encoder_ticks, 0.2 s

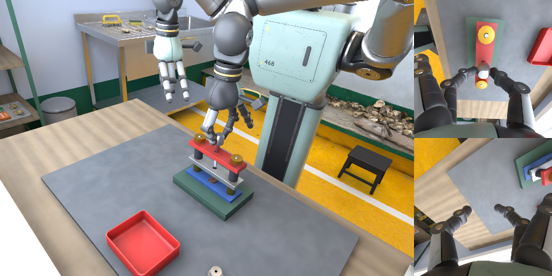R joints 142 37 -125 116 -74 36 101, 466 -213 224, 0 -1 -100, 50 87 -1, 43, tips 0 -31 145, 23 103 129, 0 29 147, -23 103 129. L joints 128 9 -117 93 -67 36 -13, 525 17 189, 0 0 -100, 99 -10 0, 20, tips 0 21 145, 23 -96 135, 0 -17 146, -23 -96 135. Torso joints 674. Base. Camera 997 300 532, -70 -47 -54, -60 80 8
3668,2474,629,3365,1208,2456,3192,43,0,-31,145,23,103,129,0,29,147,-23,103,129,3509,2145,717,3107,1283,2462,1903,20,0,21,145,23,-96,135,0,-17,146,-23,-96,135,674,0,0,2048

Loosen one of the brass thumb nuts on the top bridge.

3669,2474,629,3366,1208,2455,3192,43,0,-31,145,23,103,129,0,29,147,-23,103,129,3569,2132,715,3071,1257,2536,1869,5,0,7,140,23,-89,140,0,1,139,-23,-89,140,674,0,0,2048
